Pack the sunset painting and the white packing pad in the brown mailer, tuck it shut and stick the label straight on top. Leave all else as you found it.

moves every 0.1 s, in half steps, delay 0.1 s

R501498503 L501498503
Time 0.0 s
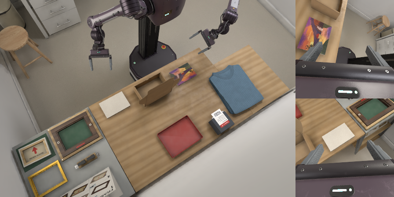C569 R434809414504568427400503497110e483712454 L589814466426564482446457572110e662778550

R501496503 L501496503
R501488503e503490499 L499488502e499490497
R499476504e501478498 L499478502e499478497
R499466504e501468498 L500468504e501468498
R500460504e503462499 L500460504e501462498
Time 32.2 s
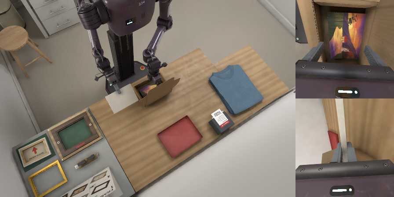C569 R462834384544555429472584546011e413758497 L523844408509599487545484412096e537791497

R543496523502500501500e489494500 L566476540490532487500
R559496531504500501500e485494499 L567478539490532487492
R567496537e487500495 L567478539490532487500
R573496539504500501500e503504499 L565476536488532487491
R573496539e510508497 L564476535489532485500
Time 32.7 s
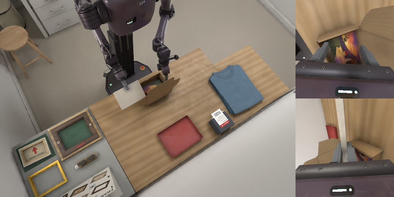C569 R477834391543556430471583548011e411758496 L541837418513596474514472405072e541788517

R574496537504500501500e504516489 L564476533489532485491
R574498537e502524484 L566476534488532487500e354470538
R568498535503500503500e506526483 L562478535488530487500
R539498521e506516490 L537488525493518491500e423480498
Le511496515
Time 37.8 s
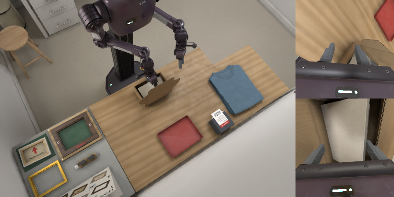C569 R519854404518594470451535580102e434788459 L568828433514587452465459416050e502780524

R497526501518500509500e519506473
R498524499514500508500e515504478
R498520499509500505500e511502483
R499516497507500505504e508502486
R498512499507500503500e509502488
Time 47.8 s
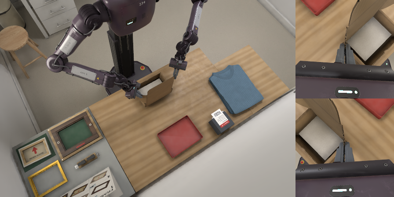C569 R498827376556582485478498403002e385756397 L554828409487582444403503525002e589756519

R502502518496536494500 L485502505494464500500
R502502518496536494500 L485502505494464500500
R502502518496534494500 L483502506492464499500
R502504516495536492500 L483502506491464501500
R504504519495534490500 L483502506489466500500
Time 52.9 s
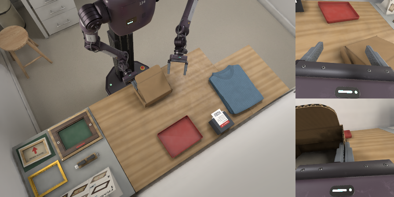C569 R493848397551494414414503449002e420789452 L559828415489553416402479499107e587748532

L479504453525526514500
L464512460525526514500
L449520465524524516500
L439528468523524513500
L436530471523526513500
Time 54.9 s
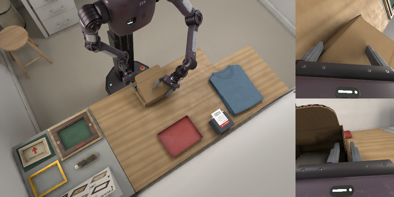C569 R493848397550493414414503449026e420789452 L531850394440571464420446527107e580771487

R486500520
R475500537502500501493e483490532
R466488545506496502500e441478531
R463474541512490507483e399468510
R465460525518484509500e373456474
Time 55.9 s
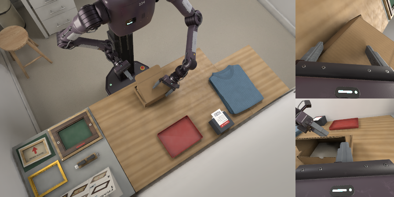C569 R483834411566523428425507434000e384772445 L531850394440572464420446527107e580771487

R538462547525478512500
R542464546524478511500
R547468546524480511500
R552472548524482511500
R563482548522482511500
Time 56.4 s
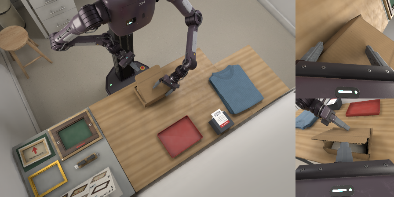C569 R495824423573546450438517423000e377766437 L531850394440572464420446527107e580771487

R572492547520482510500
R577502545520484510500
R575506540518486509500
R555506530513490505500
R533504519507494503500
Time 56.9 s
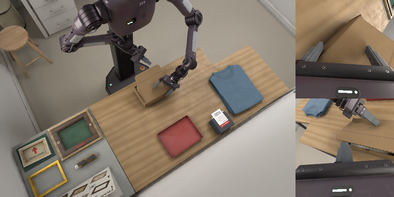C569 R515823435574560471448526419000e388776440 L531850394440571464420446527107e580771487

R513502510504496501500
hold
R497498501
hold
R500500500
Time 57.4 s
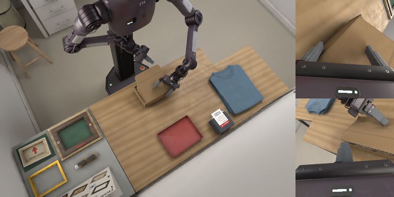C569 R518824437574562474449527418000e391778441 L531850394440572464420446527107e580771487

R501502496
R501504492
R503508486
R504514484500498500500
R498522493
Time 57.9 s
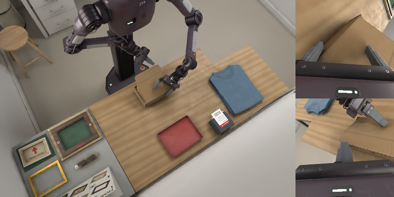C569 R519826435574562474449527418000e392779440 L531850394440571464420446527107e580771487

R494528504
R493532508
R495534507
R497536501
R502536494
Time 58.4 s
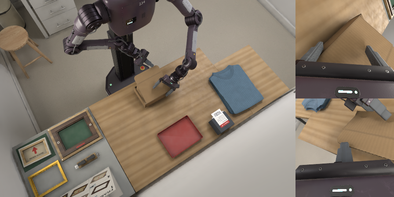C569 R518834436575562475450527418000e392779439 L531851394441572464420447527107e580771487

R504534489
R506534483
R510532474
R515528467
R518524460
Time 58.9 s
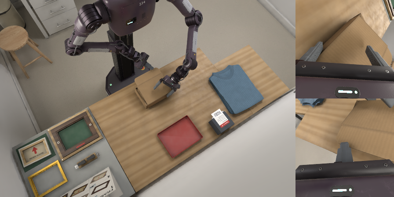C569 R519843435574563477451528417000e394780438 L532851392442572462419449528109e581771487

R521518452
R520516460 L489498513506500502500
R519512469
R515506472 L495500507
R513504477
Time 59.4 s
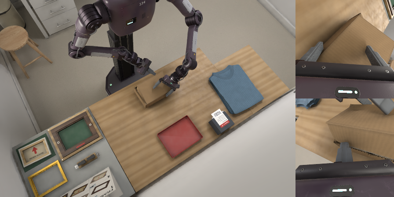C569 R523848427574562476450527418000e399783435 L531851394441572464420447527108e581771487

R508504486 L496504505
R502504494 L496508505
R499504497 L496516505
R499504497 L496524505
R501500496 L495530507
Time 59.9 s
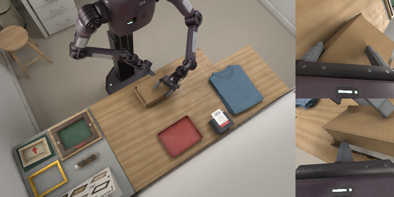C569 R524850425574562476450527418000e400783434 L531852394440571464420446527107e580771487

L497532507
L497528507
L498524510
hold
R504490495 L498520510
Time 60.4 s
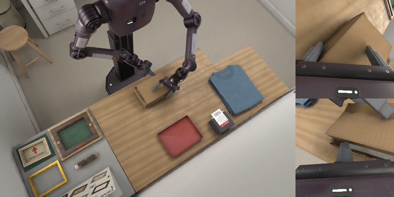C569 R524851425574563476450527418000e400784434 L531855393438570464421444527108e578772485

hold
hold
R497488501
R489482506
R475476510 L498522510
R460470508 L498526510
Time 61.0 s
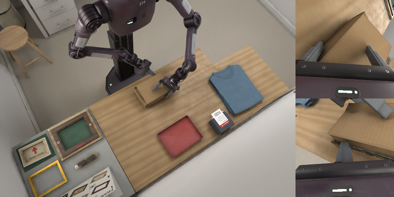C569 R523850426574563476450527418000e399783434 L531856393438570464421444527108e578772484

R443462493 L497530507
R431456478 L499528502
R426452463 L499520502
R431454456500496500500 L502506501
R448464452497490501500 L508484501
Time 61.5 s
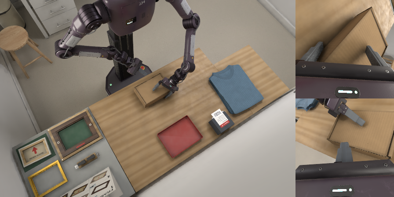C569 R505838421575562475450527418000e384772428 L531861394440572465420447527108e577773483

R469476452496482500500 L517456500
R490490453495474502500 L531430503
R505502455494468504500 L544422515
R511508455492466503500 L549426517499494502500
R512510453492464503500 L551438513498488506494
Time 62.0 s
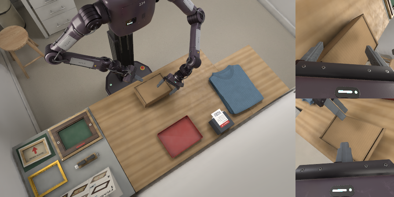C569 R500835407577563490470522407000e378758411 L539846396441572464419447526107e584768489

R512510451494464504500 L551462502499480508500
R512510451494464504500 L549484491498474510488
R512510453494466504500 L547494484498468512500
R510508459494468504500 L547498484497466514495
R505504470495476502500 L548498482495466513500
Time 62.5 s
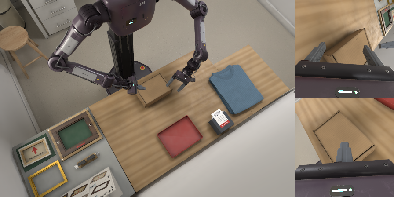C569 R504838393575566512502515401000e384758400 L553839394445566449420440508090e587764499

R503502482497484503500 L550498483496464511494e484514524
R500502494 L549498485498464512500
R500500500 L546498486497466514495
R499500502 L549498485496466511500
L550498483498464512494
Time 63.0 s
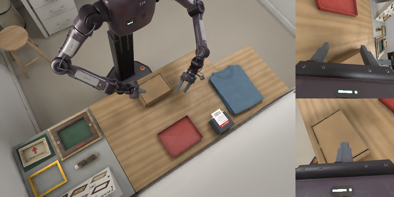C569 R505838390572567518512513402000e389759396 L567838389458558431430430484079e584767505

L550498483498464512500
L549498485498466512495
L550498487498466512500
L551498485496464511494
L551500485496464511500
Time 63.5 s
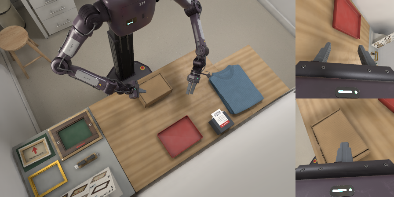C569 R505838389572567518512513402000e389759396 L580838385475553419446423466068e580771509

L550498487498464512494
L550498487498464512500
L550500487498466512495
L552498488498466512500
L554498489496464511494
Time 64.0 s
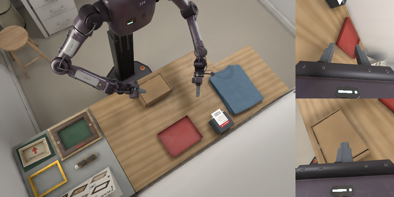C569 R505838390572567518512513402000e389759396 L596838380500549413472416453051e575775508

L550500487496464511500
L550500487498466512496
L550502487498466512500
L544506485498464512500
L538512480498464512500
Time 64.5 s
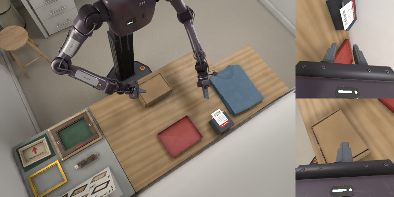C569 R505838390572567518512513402000e389759396 L610839377523548415499413450041e569780503

L530520477498466512500
L526522476498466512500
L524522477498468510500
L515516482500476506500
L508510490499486504500
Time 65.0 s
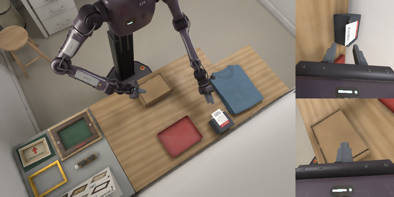C569 R505838389572567518512513402000e389759396 L618845370542550424522413455041e562784490

L503504497499494502500
hold
hold
hold
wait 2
L507506492
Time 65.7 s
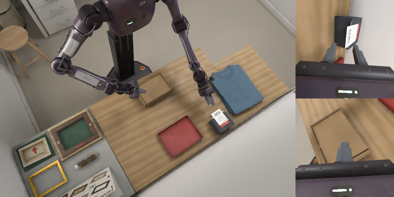C569 R505838389572567518512513402000e389759396 L619846369546550427526414457041e560784486

L516512481
L524516464
L530518456500500500493
L527510457
L521502467500500500489
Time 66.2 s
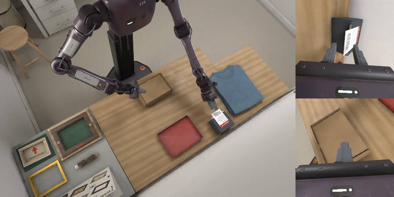C569 R505839389572567518512513402000e389759396 L626851360546550427526413457041e562779472

L514498480
L506496490
L503494497
hold
L498496506
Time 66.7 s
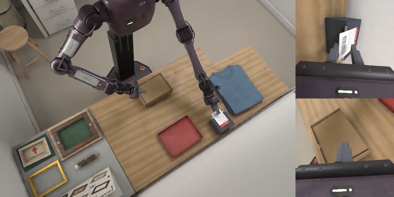C569 R505838389572567518512513402000e389759396 L629851355546550426526413457030e563771458

L498496506500500500470
hold
hold
hold
hold
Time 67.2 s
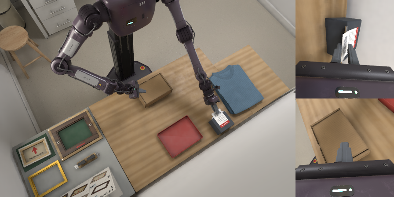C569 R505838389572567518512513402000e389759396 L629851355546550427526414457007e563771458

hold
hold
L498498506
L499488504
L501472498
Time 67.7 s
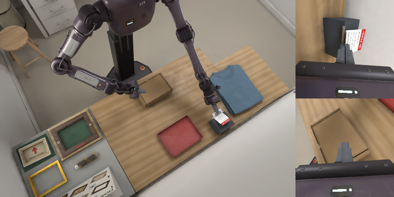C569 R505839389572567518512513402000e389759396 L629850354546550426526413458000e564772459

L502456494
L505444491
L504440491
L493438497
L472446511e490524541
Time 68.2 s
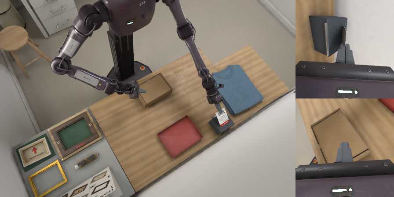C569 R505838389572567518512513402000e389759396 L630837352546550427526414457000e566775466

L444468530e476538557
L417488543
L405498547
L404500549
L405504547
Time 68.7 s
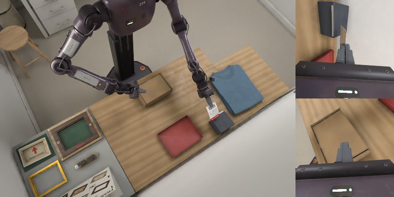C569 R505838390572567518512513402000e389759396 L610831361545550427526414457000e559784484

L405504547
L405502547
L407500547
L405500547
L405502547
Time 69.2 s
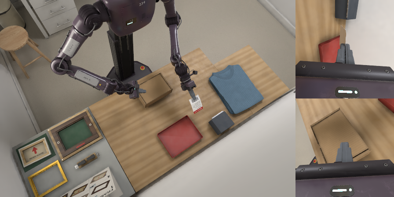C569 R505838389572567518512513402000e389759396 L584831374545550427526414457000e550789501

L405502547
L407500547e455502534
L407500547
L407500547
L407500547
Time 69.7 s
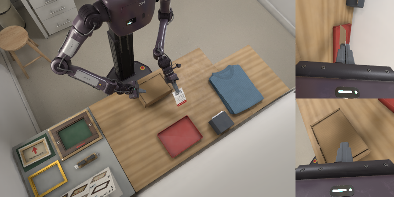C569 R505838389572567518512513402000e389759396 L557832387545550427526414457000e538789512

L407502547
L407502546
L409500546
L412500545
L417500543
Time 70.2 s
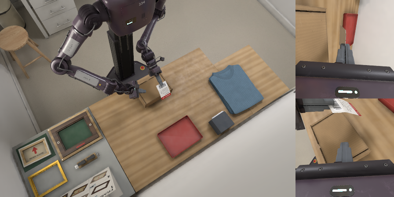C569 R505838389572567518512513402000e389759396 L530832399546550426526414457000e526788519

L438500532
L462500520
L483500511
hold
hold
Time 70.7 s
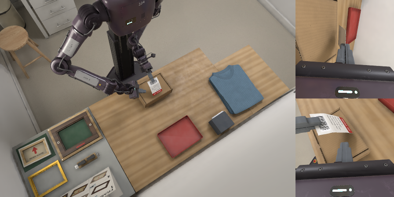C569 R505838389572567518512513402000e389760396 L518832405546550427526413457000e518786522

hold
hold
hold
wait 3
L503506503
L502516505500498500500
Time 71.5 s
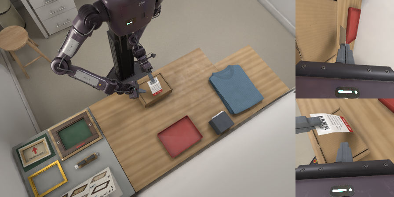C569 R505838389572567518512513402000e389759396 L518832405546550427526414457000e518786522

L500526504
R501500503 L500534506500498500500
R511504504 L495538513500498500500
R526512506 L491538518
R548524508 L489536522
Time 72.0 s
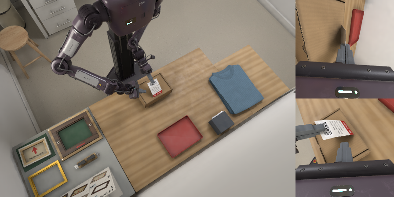C569 R506839389572567518512513402000e390760396 L518840406547550427527414457000e517786521

R567534511 L489536522
R568536511498500499500 L492534516
R557536509 L496528511500500500512
R534534507 L497514507
R516526504
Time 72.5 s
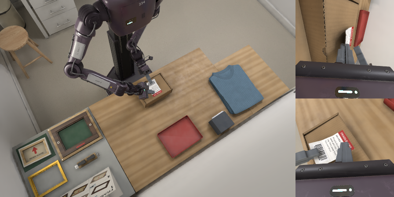C569 R521848392572567518512513402000e404771396 L516850410547550427527414457000e516786521

R504518501 L499500504
R501510503 L499500504500500500504
R499506504
hold
L500498506
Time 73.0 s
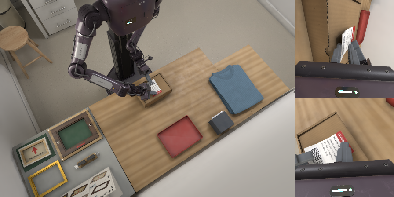C569 R524852392573566517512513402000e407773397 L515850411547550428527414457016e515786521

L496498511
L489496522
L483494532
L480494535
L481496531
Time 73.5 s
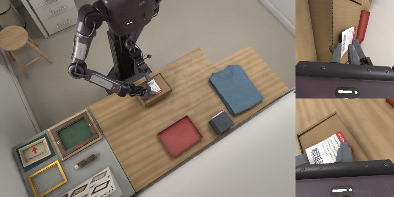C569 R524852392573566517512513402000e407773397 L513850415547550428527414457016e515785524

L486496525
L494498515500500500496
L506496496503500503500
L519492477510500506484
L537490454517500511500
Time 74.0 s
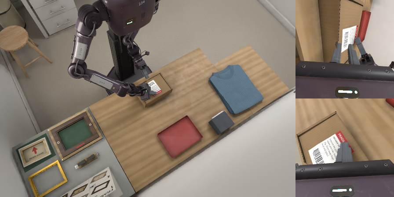C569 R524852392573566517512512402000e407773397 L510849419547552428527414456016e514783526

L548492437521502517500
L552500428523502518500
L550512431522502515500
L536522452513502510500
L520526476507500505500
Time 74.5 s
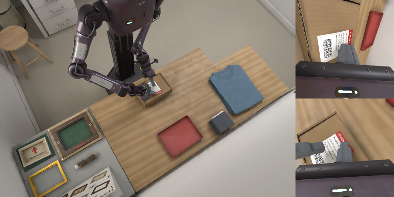C569 R524852392573566517512513402000e407773397 L522849402538570440537429441000e517788516

L506520496503500503500
L496510511
L484504530
L473506547
L468506556
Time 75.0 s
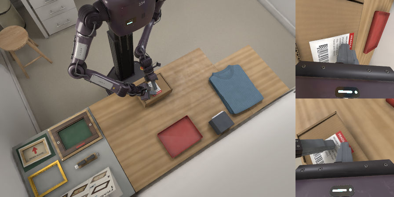C569 R524852392573566517512513402000e407773397 L524853400536573441539431438000e518788514

L470504555
L479490548
L492474542500500500515
R493492502e494500504 L515454538
R485476499501500503514 L536444540500500500540
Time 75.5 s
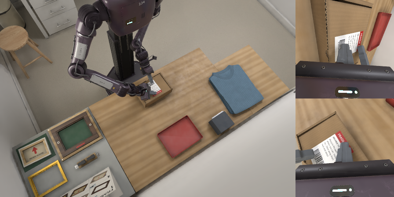C569 R524852392573566517512513402000e407773397 L518850413536573442539432438000e517785524

R472456495 L555442547500500500540
R453446493500500500540 L563444552500500500540
R433444489500500500540 L567444554500500500540
R423444488500500500540 L568444552500498500540
R420444484500500500540 L565448549500498500540
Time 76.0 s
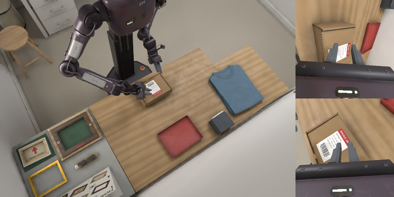C569 R513841390572567517512513402023e395765396 L532835426535573442539432438039e529778539

R420446484500498500540 L558452544499500497540
R426450486501498498539 L543464534499500497532
R432454487501500498533 L528478522500500500500
R449466493500500500500 L513490511
R469478497
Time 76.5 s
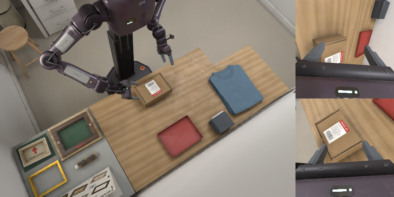C569 R491827385572567518512513402095e379744395 L546824437535573442539432438100e543767550

R486490497 L501500503
R497496501
hold
hold
hold
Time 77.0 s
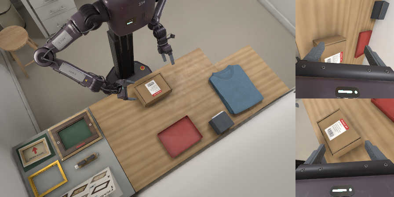C569 R487824384572567518512513402099e376739395 L546823437536573442539432438100e543767550

hold
hold
hold
R500500504
hold
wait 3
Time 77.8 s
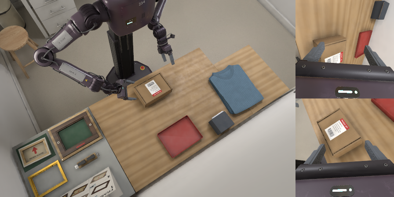C569 R487824384572567518512513402099e376739395 L546823437536573442539432438100e543767550

hold
hold
hold
hold
hold
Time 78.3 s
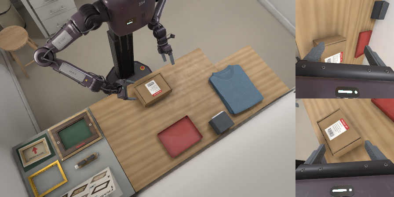C569 R487824384572567518512513402099e376739395 L546823437536573442539432438100e543767550

done
